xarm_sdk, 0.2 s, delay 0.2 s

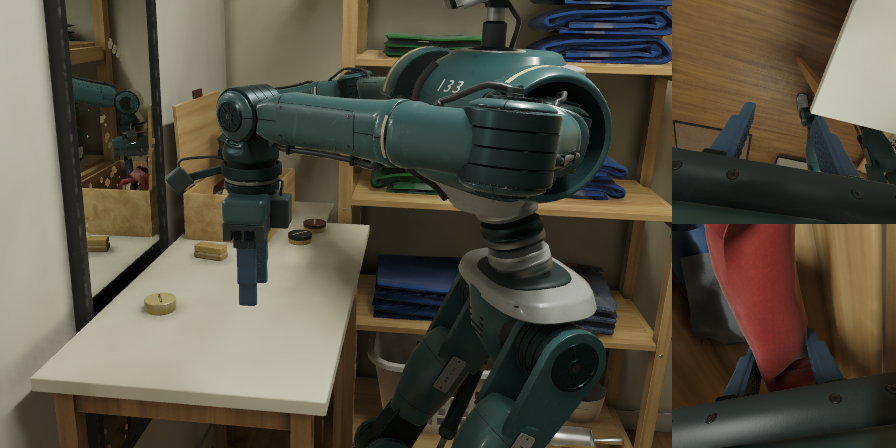R 373 -708 92, 10 -4 -99, 90 -43 11, 42. L 442 257 216, 0 -1 -100, -30 -95 1, 60. Base. Camera 527 1045 542, -22 -93 -30, -97 22 2
right.set_servo_cartesian([372.7, -707.9, 91.8, 173.9, -0.6, 64.6])
right.set_gripper_position(324)
left.set_servo_cartesian([441.9, 257.4, 216.5, 179.5, 0.1, -17.5])
left.set_gripper_position(460)
base.move(0.0, 0.0, 0.0)

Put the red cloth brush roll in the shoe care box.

right.set_servo_cartesian([370.2, -710.3, 65.1, 174.7, -0.2, 65.3])
right.set_gripper_position(256)
left.set_servo_cartesian([440.8, 257.8, 216.9, 179.5, 0.0, -17.5])
